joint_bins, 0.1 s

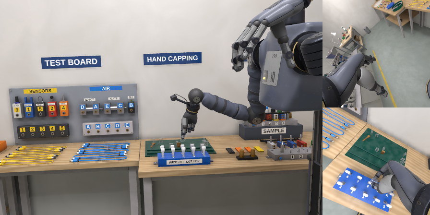R joints -12 28 13 123 9 -103 95, 383 -416 118, 24 26 -94, 0 -96 -27, 1, tips 15 34 124, 16 57 126, 7 45 63, -10 42 56, -22 42 51. L joints 68 122 -30 139 112 -73 29, 292 366 485, 0 0 -100, -100 0 0, 96, tips 15 12 123, 21 -106 124, 4 -106 125, -13 -107 122, -28 -104 102. Torso joints 808. Base. Camera 539 986 505, -4 -99 -17, -100 4 -4

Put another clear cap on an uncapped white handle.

128 128 127 127 127 129 128 0 128 128 128 128 128 128 128 128 128 128 128 128 128 128 128 128 128 128 128 128 128 128 255 128 128 128 128 128 128 128 128 128 128 128 128 128 128 128 128 128 128 128
